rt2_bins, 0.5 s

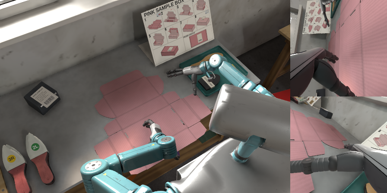R 603 -275 789, -4 28 -96, 81 57 13, 96, tips 95 -20 85, 26 141 101, 4 153 102. L 432 68 822, 37 42 -83, -79 61 -5, 96, tips 15 12 123, 21 -106 124, 4 -107 125. Base. Camera -29 344 1931, 49 -29 -82, -51 -86 0

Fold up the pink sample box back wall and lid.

0 129 128 128 128 127 129 0 139 134 114 128 129 126 128 128 128 120 104 126 146 116 106 0 128 128 128 128 128 128 128 128 128 128 128 128
